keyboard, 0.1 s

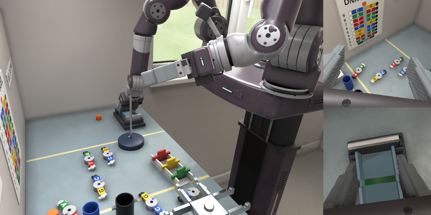R -141 488 1023, -27 81 53, 89 -1 46, 57. L -3 153 499, -89 40 22, 30 13 95, 94. Base. Camera 537, 2 42 91, 100 -4 0

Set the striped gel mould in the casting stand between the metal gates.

R> z11
